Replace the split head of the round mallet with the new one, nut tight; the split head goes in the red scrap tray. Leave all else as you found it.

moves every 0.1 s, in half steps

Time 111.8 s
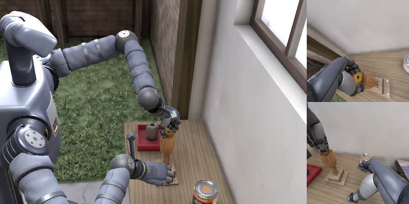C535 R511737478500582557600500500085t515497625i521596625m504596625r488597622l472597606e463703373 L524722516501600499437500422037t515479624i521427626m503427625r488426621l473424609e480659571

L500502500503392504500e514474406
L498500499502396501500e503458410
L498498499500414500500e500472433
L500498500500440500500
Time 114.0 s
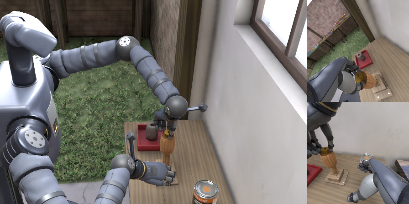C535 R511737478500582557600500500085t515497625i521596625m504596625r488597622l472597606e463703373 L524722517500600500521500402027t515474625i521431625m504434626r488434621l472432609e482654552

Lt500496499i500503500m500500499r500504500l500504500
Lt500489497i499505499m500500499
Lt500490498m500499499
Lt500493499m500501500
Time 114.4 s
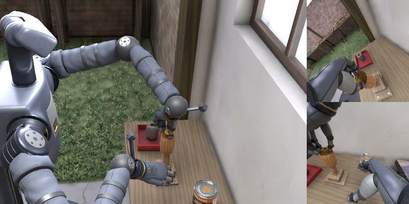C535 R511737478500582557600500500085t515497625i521596625m504596625r488597622l472597606e463703373 L524722517500600500521500402025t515473624i521432625m504433625r488438621l472436609e482654552

L500500500500512500500t501493499m500502499
L500500500500534500500t501492498i500506499m500503499e494480508
L499500497500562500500
L498500499499588497500
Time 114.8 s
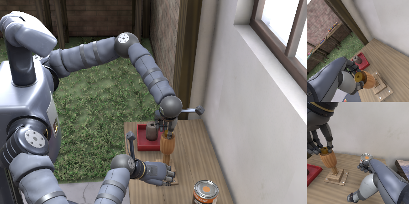C535 R511737478500582558600500500085t515497625i521596625m504596625r488597622l472597606e463703373 L524722516500600500496500400025t515473624i521432625m504433625r488438621l472436609e481650554

L498500499498602499500i500507498
L500500500500608500500t501490498e476472569
L500500500500608500500t501489497i500508498m500503499
L498498499498608499500t501488497e467488587
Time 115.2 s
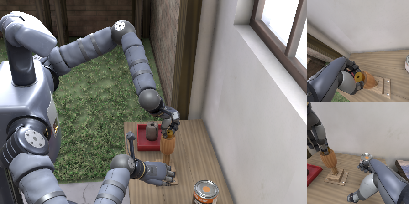C535 R511737478500582558600500500085t515497625i521596625m504596625r488597622l472597606e463703373 L524722516500600500425500434025t515473624i521432625m504434625r488438621l472436609e476645569

L498498499498608499500
L497498501498608499500e462510593
L497498501498602499500i499509498
L497498501498594499500e466518568
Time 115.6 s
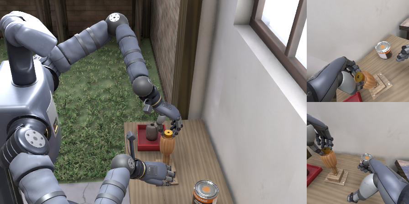C535 R511737478500582557600500500085t515497625i521596625m504596625r488597622l472597606e463703373 L523722516500600500400500508024t515472624i521432625m503434625r488438621l472436609e469647589

L500498500498588499500e470506545
L502498501500578500500
L502498501498568499500
L500498500498564499500
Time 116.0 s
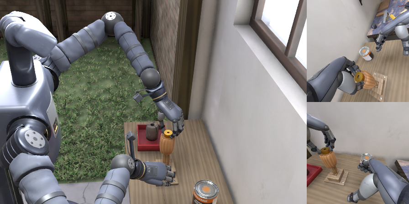C535 R511737478500582558600500500085t515497625i521596625m504596625r488597622l472597606e463703373 L523722516500600500422500562024t515472624i521432625m503434625r488438621l472436609e464650597

L502498501498566499500e504570527
L502498501500570500500e511600523
L501498503500572500500e516606508
L498498504501582498500e526604484
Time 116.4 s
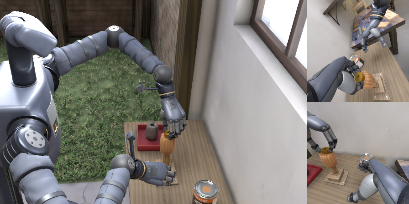C535 R511737478500582557600500500085t515497625i521596625m504596625r488597622l472597606e463703373 L523722516499600500462500593024t515472624i521432625m503434625r488438621l472436609e466668601

L499498502501598498500
L500498500498594499500
L501498498498574499500
L498498499500546500500
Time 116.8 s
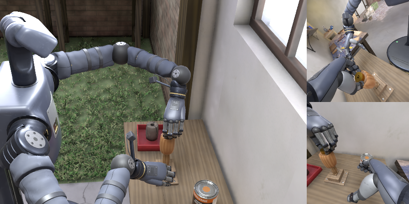C535 R511737478500582557600500500085t515497625i521596625m504596625r488597622l472597606e463704373 L523722517500600500526500597024t515472624i521432625m503434625r488438621l472436609e474680591

Lt500491498i500508498
L499498502501504498500t500493499i500507499m501502500
L500498500
hold
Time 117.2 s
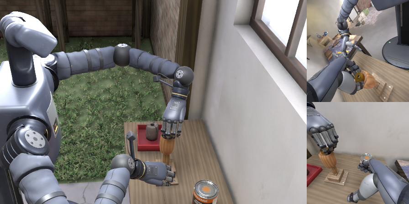C535 R511737478500582557600500500085t515497625i521596625m504596625r488597622l472597606e463704373 L523722517500600500534500594025t515473624i521432626m504434625r488438621l472436609e475680589

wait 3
L498498499
hold
hold
L500498500500498500500t501494499i500504499m500501500
Lt500498500i500501500
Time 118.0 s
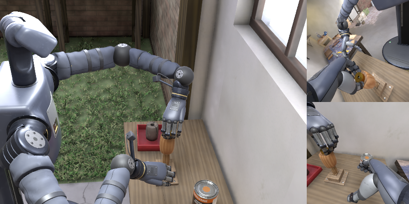C535 R511737478500582557600500500085t515497625i521596625m504596625r488597622l472597606e463704373 L523722517500600500533500594025t515474625i521433626m504434625r488438621l472436609e475680589

L500498500500494500500t500501500i500499500m500499500r500499500l500499500
L498498499500486500500t500502500i500498500m500498500r500497500l500497500
L498500499500468500500t500503500i500496500m500496500r500496500l500496500
L499500502500450500500t500504500i500495500m500495500r500494500l500494500e476488539
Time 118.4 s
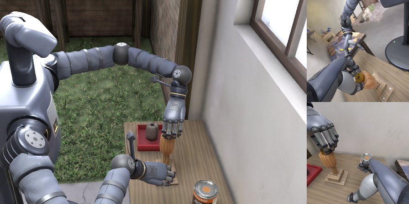C535 R511737478500582558600500500085t515497625i521596625m504596625r488597622l472597606e463704373 L523722516500600500521500598030t514476625i521431626m504432626r488436621l472433609e473680592

L499500502500430500500t501505500m500495500r500491500l500491500
L498498499500414500500t501503500e465460547
L499500497500414500500t501501500
L499498497500420500500e477450522
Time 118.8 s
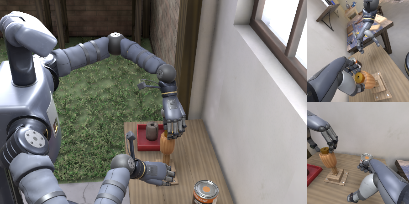C535 R511737478500582557600500500085t515497625i521596625m504596625r488597622l472597606e463703373 L523722517500600501464499593038t515480625i521427626m504427626r488427621l472425609e467672601

L499500497497422501500
L501500498497424501500e496450495
L501500498500424500500
L501498498502424501500e513464475
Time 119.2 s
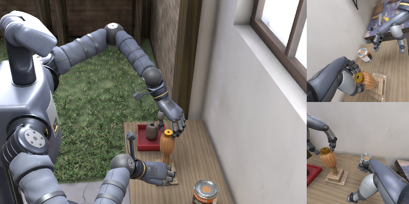C535 R511737478500582557600500500085t515497625i521596625m504596625r488597622l472597606e463703373 L523722516500600500419500559038t515480625i521427626m504427626r488427621l472425609e465662601

L501500498499416502500
L503500499500406500500
L503500499502398501500e543480430
L501500498502392501500
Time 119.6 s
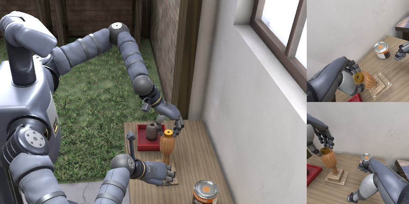C535 R511737478500582557600500500085t515497625i521596625m504596625r488597622l472597606e463703373 L523722516500600500400500495038t515480625i521427626m504427626r488427621l472425609e472658590

L501500498502390501500e545490406
L501500498502390501500
L502500501501390503500e535508410
L500502500501390503500e527504413
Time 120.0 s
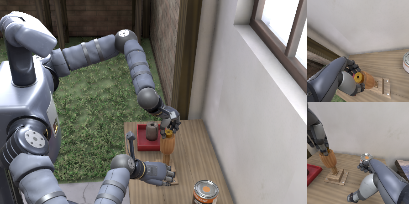C535 R511737478500582557600500500085t515497625i521596625m504596625r488597622l472597606e463703373 L524722516500600499436500423038t515480625i521427626m504427626r488427621l472425609e480657571

L498502499501390503500e517486410
L498502499501390503500e507472411
L498500499502406501500e501480431
L500498500500430500500
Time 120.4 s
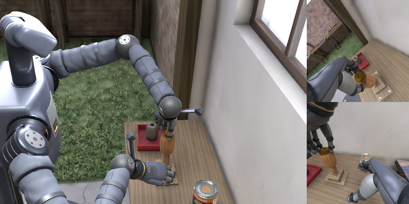C535 R511737478500582557600500500085t515497625i521596625m504596625r488597622l472597606e463704373 L524722516500600500509500400038t515480625i521427626m504427625r488427621l472425609e482654553

L501498503500460500500
hold
L498502499500498500500
L498500499
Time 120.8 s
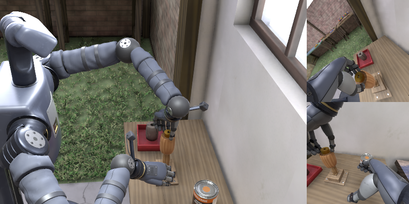C535 R511737478500582557600500500085t515497625i521596625m504596625r488597622l472597606e463704373 L524722516500600500527500404038t515480625i521427626m504427625r488427621l472425609e483655551

Lt500496500i500504500m500502500r500501500l500501500
Lt500493500i500507500m500505500r500505500l500505500
Li500507500m500505500
L500502500t500494500i500503500m500505500r500505500l500505500
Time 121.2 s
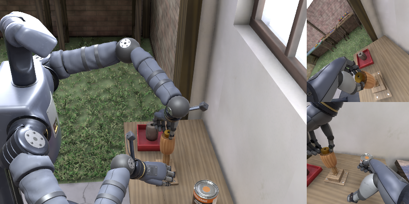C535 R511737478500582557600500500085t515497625i521596625m504596625r488597622l472597606e463704373 L524722516500600500527500404028t515475625i522431626m504431626r488430621l472428609e483655551

Lt500499499m500506499r500505500l500505500
Li499501499m500506500r500505500l500505500
Lt500490497i499509498m500502499r500507500l500507500
Lt502477493i499514496m500503498
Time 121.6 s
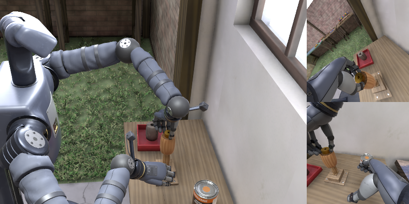C535 R511737478500582557600500500085t515497625i521596625m504596625r488597622l472597606e463704373 L524722517500600500527500404026t515475624i521432626m504435626r488436622l472434609e483655551

Lt503467488i499519494m500505497
L499500497500516500500t504466487i499521493m500508497e496488503
L499500497500540500500t503469488m501510496e491472509
L498500499498562499500
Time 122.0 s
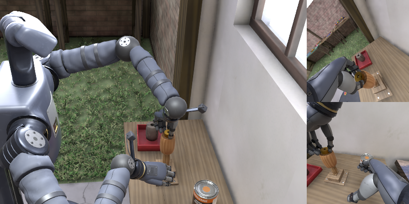C535 R511737478500582557600500500085t515497625i521596625m504596625r488597622l472597606e463703373 L524722516500600501514501401023t516470624i521432626m503433625r488440621l472438609e482653552

L498500499497578501500t501472489e486468536
L500500500497586501500t500479493i500517495m501508497
L500500500498586499500
L498500499498586499500t500477492
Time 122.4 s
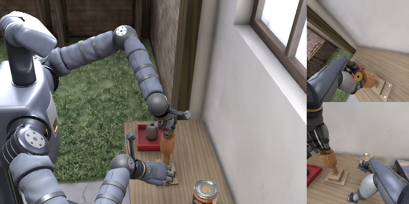C535 R511737478500582558600500500085t515497625i521596625m504596625r488597622l472597606e463703373 L524722516500600500454500411023t516471624i522432626m504433625r488440621l472438609e479647562

L498500499500586500500t500479493i499516495
L498500499500578500500
L498500499500564500500i498514496
L500500500498540499500
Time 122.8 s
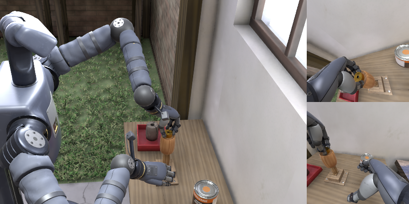C535 R511737478500582557600500500085t515497625i521596625m504596625r488597622l472597606e463703373 L524722516500600501413500452023t516471624i522433626m504433625r488440621l472438609e475646575

L500500500
hold
hold
L500500500500512500500
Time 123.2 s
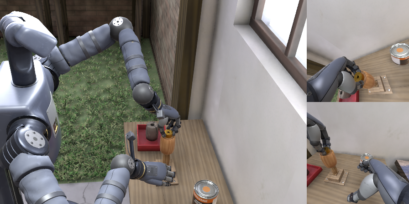C535 R511737478500582557600500500085t515497625i521596625m504596625r488597622l472597606e463703373 L524722516500600500410500457023t515471624i521433626m504433625r488440621l472438609e474646577

L500500500500528500500e489496521
L499500502499544502500
L497500501500554500500
L499500502500548500500
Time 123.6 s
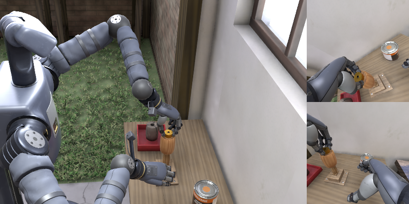C535 R511737478500582558600500500085t515497625i521596625m504596625r488597622l472597606e463703373 L523722516500600500401500486023t515471624i521433626m504433625r488440621l472438609e471647584

L500498500500536500500
L500498500500518500500
Lt500478493i500515496
Lt500474491i500517495m500509497
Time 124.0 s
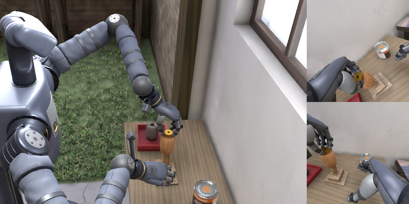C535 R511737478500582557600500500085t515497625i521596625m504596625r488597622l472597606e463703373 L523722516500600500400500503022t516471624i521434626m504433625r488440621l472438609e469648588

Lt501471489i500518494m500510496
L500500500500504500500t501470488i499518494m500511496
L500500500500514500500e494496508
L500498500500526500500
L500498500500544500500
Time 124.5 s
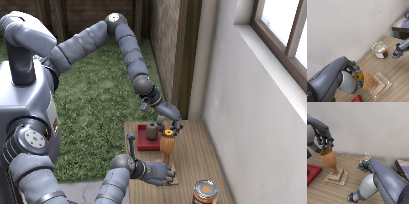C535 R511737478500582558600500500085t515497625i521596625m504596625r488597622l472597606e463703373 L523722516500600501401500513021t517470624i522434626m503433625r488440621l472438609e468648590

L500498500498554499500
L499498502498548499500e484508528
L500498500500536500500t496471488
L501498498500522500500
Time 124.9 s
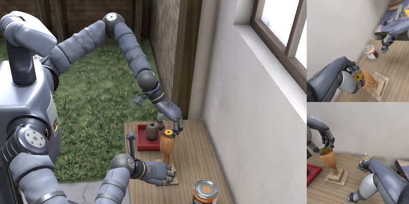C535 R511737478500582557600500500085t515497625i521596625m504596625r488597622l472597606e463703373 L523722516500600500411500545021t521470624i521434626m503434625r488440621l472438609e465650595

hold
Lt493471488m502509496
hold
L500498500500504500500
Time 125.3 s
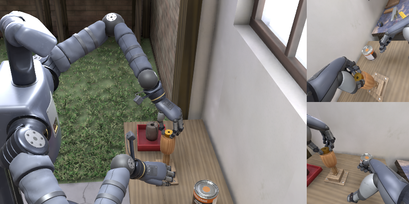C535 R511737478500582557600500500085t515497625i521596625m504596625r488597622l472597606e463703373 L523722516500600500412500548020t518469624i522436625m503433625r488440621l472438609e465650596

L499500502500516500500t494472488m502512495
L501500503500530500500t495472488m502516494r500504499l500501500
L499500502500536500500t495486495i500496502r502510496l500502500
L499500502500534500500t494488495i500493503m501517494r502511496
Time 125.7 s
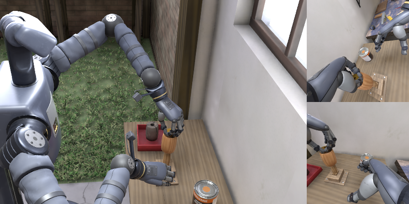C535 R511737478500582557600500500085t515497625i521596625m504596625r488597622l472597606e463703373 L523722516500600500423500563007t517463622i521449621m504432625r486438622l472439609e464652598

L500500500500522500500t494484494i500495503m501517494
Lt493480491i500501500r501507497
Lt492478490i500505498
Lm500515494r501507497
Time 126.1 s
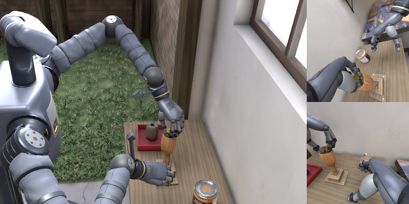C535 R511737478500582557600500500085t515497625i521596625m504596625r488597622l472597606e463703373 L523722516500600500429500570008t518463622i521446623m505433625r487440621l472440609e464654599

Lt494484494i500502499m500512496r501505498
L501500503t498495499i500498501m500504499r501502499
Lt500501500i500496501m500499500r500499500l500499500
Lt500503500i500495501m500498500r500498500l500497500
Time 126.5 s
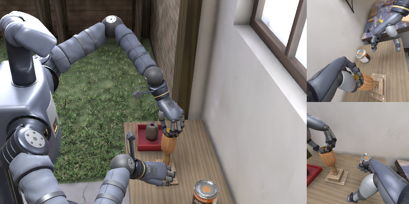C535 R511737478500582557600500500085t515497625i521596625m504596625r488597622l472597606e463703373 L523722516500600500429500570010t519464623i521446623m505432626r486439622l472439609e464654599

L500500500t499504500i500495501m500497500r500497500l500496500
Lt499504500i500495501m500496500r500496500l500495500
Lt497515501i500484502m500489500r500489500l499484500
Lt496517501i500483502m499493500r501486500l500488500
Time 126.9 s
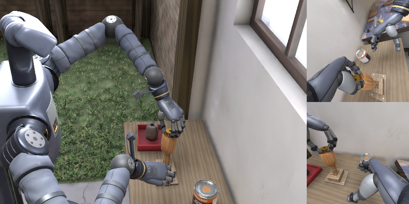C535 R511737478500582557600500500085t515497625i521596625m504596625r488597622l472597606e463703373 L523722516500600500429500570029t518474623i521435625m505425626r486431622l471428610e464654599

Lt497513501m499497500r501490500l501489500
Lt498505501
Li500498500
Li500499500
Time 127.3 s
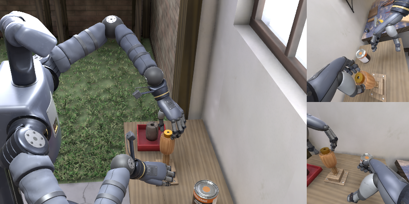C535 R511737478500582557600500500085t515497625i521596625m504596625r488597622l472597606e463703373 L523722516500600500429500570043t515482625i521425625m504424626r487424622l473422610e464654599

hold
hold
L502500501
L503498504
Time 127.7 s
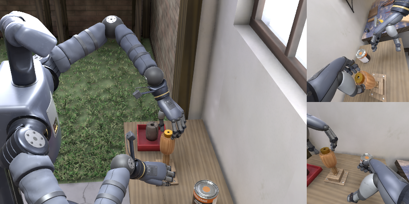C535 R511737478500582557600500500085t515497625i521596625m504596625r488597622l472597606e463703373 L523722516500600500429500570043t515482625i521425625m504424626r487424622l473422610e464654599

Le498494499
hold
L502500501
L502498501
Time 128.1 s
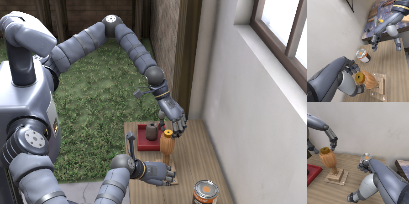C535 R511737478500582557600500500085t515497625i521596625m504596625r488597622l472597606e463703373 L524722517500600500429500570043t515482625i521425625m504424626r487424622l473422610e464653599

hold
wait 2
L498500499t500495500i500502500m500501500r500503500l500503500
Lt501486497i500506499m500504499
L499502497t500494499i500503500m500502500
